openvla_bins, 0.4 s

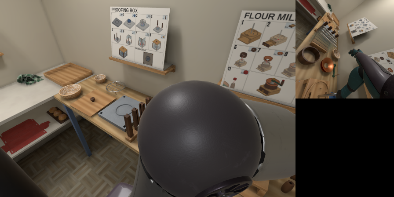R 319 117 519, 20 49 85, -57 -65 51, 96, tips 15 -36 107, 21 130 107, 4 130 108, -13 131 105, -31 125 84. Base. Camera 702, -6 -81 -59

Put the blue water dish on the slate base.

168 139 162 118 132 120 255 128 137 135 128 121 134 128 120 134 128 120 134 129 122 134 128 128 128
